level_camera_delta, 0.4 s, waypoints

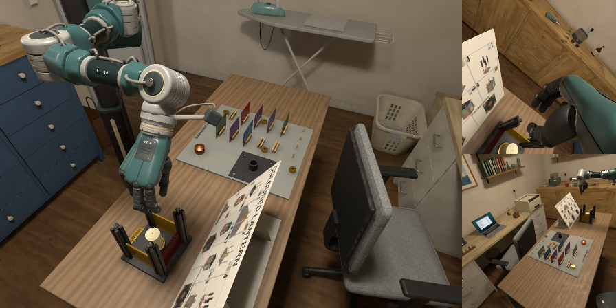R -139 452 328, -3 100 -2, -32 -3 -95, 25, tips 14 27 124, 24 67 125, 6 66 126, -10 39 66, -21 39 59. Base. Camera 769, 1 70 71, 100 -2 0

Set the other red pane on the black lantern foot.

R500500499500500500501i500500500m500500500r500500500l500500500 B478467602
